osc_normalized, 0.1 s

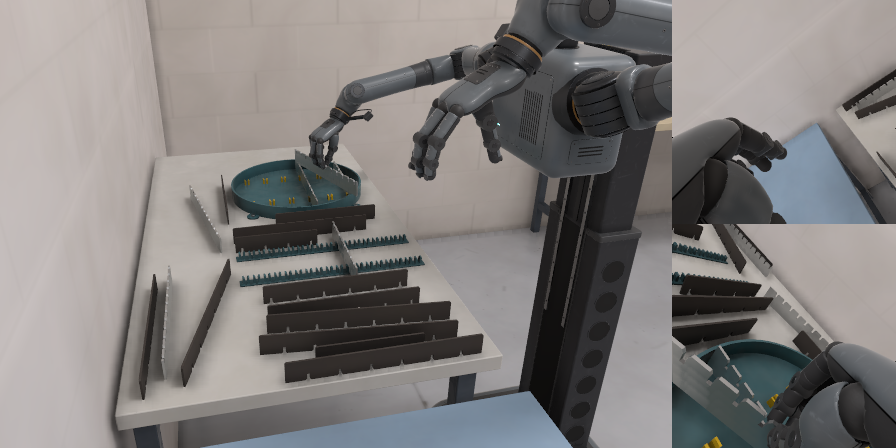R 449 -526 114, 8 4 -100, 91 39 9, 0, tips 17 40 123, 24 55 124, 6 54 124, -13 42 57. L 469 414 454, 0 1 -100, -100 -9 -1, 96, tips 17 13 122, 29 -106 123, 6 -107 125, -18 -107 121. Base. Camera 812 1111 725, -21 -87 -44, -97 24 0

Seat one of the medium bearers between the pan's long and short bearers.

[-0.015, -0.074, 0.001, 0.008, 0.000, -0.106, 1.00, 0.000, 0.000, 0.000, 0.000, 0.000, 0.000, 0.000, 0.000, 0.000, 0.000, 0.000, 0.000, 0.000, 0.000, 0.000, 0.000, 0.000, 0.000, -1.00, 0.000, 0.000, 0.000, 0.000, 0.000, 0.000, 0.000, 0.000, 0.000, 0.000, 0.000, 0.000, 0.000, 0.000, 0.000]
